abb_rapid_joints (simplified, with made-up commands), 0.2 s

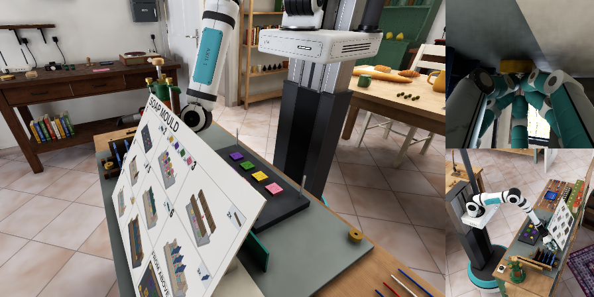R joints -19 71 86 -117 36 111, 748 102 48, 70 -31 -64, 71 42 57, 12, tips 0 -14 146, 13 -4 146, 8 11 146, -8 11 147, -13 -4 146. Torso joints 781. Base. Camera 782 674 441, -43 -74 -52, -86 50 0
MoveAbsJ [-19.2,70.8,86.2,-116.9,35.9,111.1], v10, fine, tool0;
g_MoveTo 11.8;
Set_thumb [0.0,-13.7,146.2];
Set_index [13.3,-4.1,146.3];
Set_middle [8.3,11.4,146.5];
Set_ring [-8.0,11.3,146.8];
Set_little [-13.2,-4.0,146.5];
Set_torso [781.4];
Set_base [0.0,0.0,0.0];

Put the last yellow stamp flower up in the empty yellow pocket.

MoveAbsJ [-19.0,71.3,85.4,-117.1,35.7,111.0], v20, fine, tool0;
g_MoveTo 11.0;
Set_thumb [0.0,-13.6,146.2];
Set_index [13.7,-4.1,146.5];
Set_middle [9.0,11.2,145.8];
Set_ring [-7.8,11.0,146.2];
Set_little [-13.9,-4.0,146.4];
Set_base [0.2,-0.1,0.0];
